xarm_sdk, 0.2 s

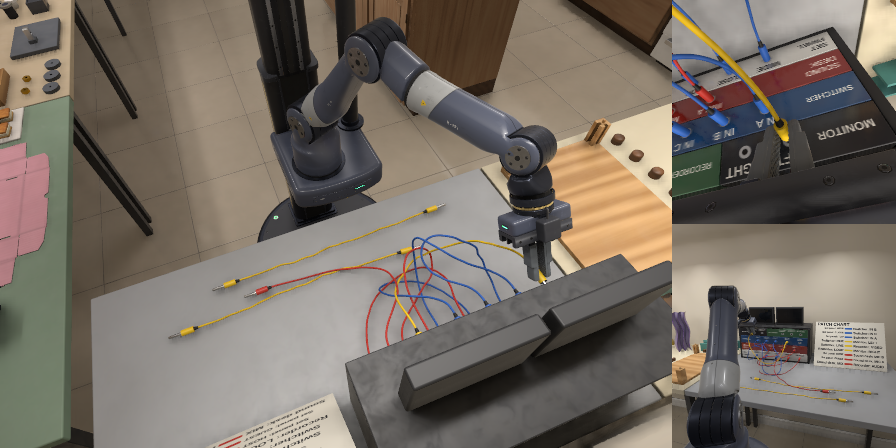R 707 217 208, 58 -1 -81, 2 100 0, 13. Base. Camera 927 -212 886, -56 16 -82, 36 93 -6
arm.set_servo_cartesian([707.0, 217.5, 208.3, 179.9, 35.6, 178.6])
arm.set_gripper_position(97)
base.move(0.0, 0.0, 0.0)

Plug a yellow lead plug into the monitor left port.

arm.set_servo_cartesian([719.2, 217.1, 209.7, 179.8, 36.0, 178.6])
arm.set_gripper_position(0)
